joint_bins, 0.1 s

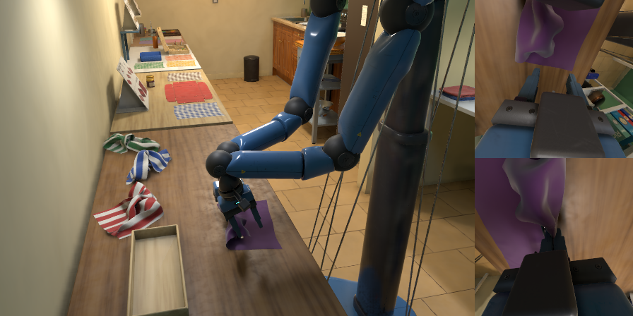R joints -29 13 72 0 -85 -61, 459 -6 827, 1 0 -100, 100 0 1, 7. L joints -11 13 80 4 -112 -79, 430 136 876, -34 0 -94, -94 0 34, 55. Torso joints 792. Base. Camera 647 1065 1540, -18 -89 -42, -98 21 -2

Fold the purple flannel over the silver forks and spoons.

128 128 128 128 128 128 14 128 128 128 128 128 128 149 128 128 128 128
